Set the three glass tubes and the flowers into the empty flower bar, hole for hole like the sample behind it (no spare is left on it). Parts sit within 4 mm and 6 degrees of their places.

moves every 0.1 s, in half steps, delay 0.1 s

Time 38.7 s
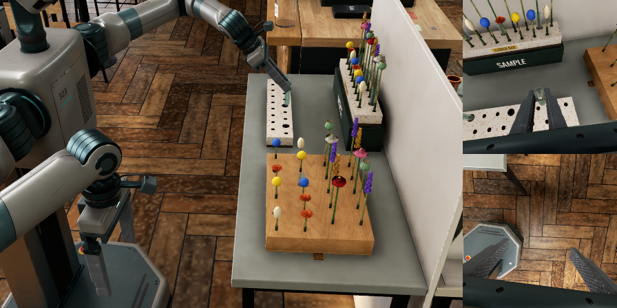C536 R442692420500600500483500401128e376646371 L544697611564577495493500400020e454650685

L505548621
L502554577
L500552540
L499538515
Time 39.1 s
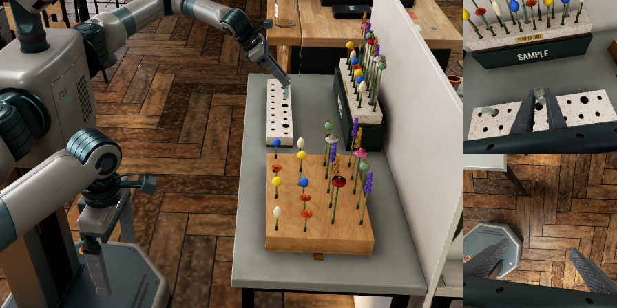C536 R442692420500600500483500401128e376646371 L546704632564577495493500400020e440652693

hold
hold
hold
hold
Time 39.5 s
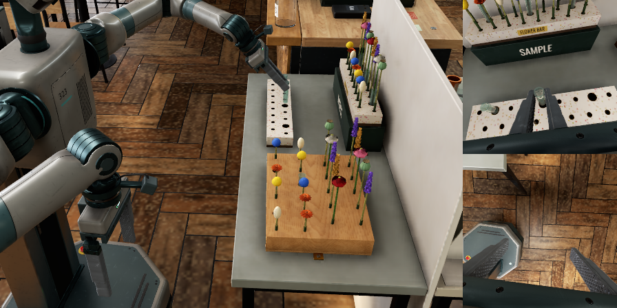C536 R442692420500600500483500401128e376646371 L546709634564577496493500400020e439653694

hold
hold
hold
L499498497
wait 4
L497506501
L495514502499500497500
